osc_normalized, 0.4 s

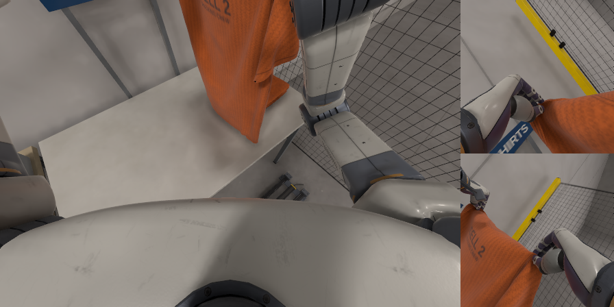R 517 -97 1425, 77 -9 -63, 63 -7 77, 0, tips 14 45 121, 18 59 126, 3 58 126, -12 51 122, -28 53 109. L 804 139 1424, 75 -16 -64, -63 13 -77, 0, tips 15 -36 124, 22 -51 126, 2 -50 126, -12 -48 122, -28 -49 109. Base. Head 0 63. Camera 113 -1 1513, 45 0 -89, 0 -100 0

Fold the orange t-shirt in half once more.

[-0.134, 0.148, -0.212, 0.017, 0.074, -0.010, 1.00, 0.000, 0.000, 0.000, 0.000, 0.000, 0.000, 0.000, 0.000, 0.000, 0.000, 0.000, 0.000, 0.000, 0.000, 0.000, -0.129, 0.147, -0.218, 0.015, 0.078, 0.004, 1.00, 0.000, 0.000, 0.000, 0.000, 0.000, 0.000, 0.000, 0.000, 0.000, 0.000, 0.000, 0.000, 0.000, 0.000, 0.000, 0.000, 0.000, 0.000, 0.000, 0.000]
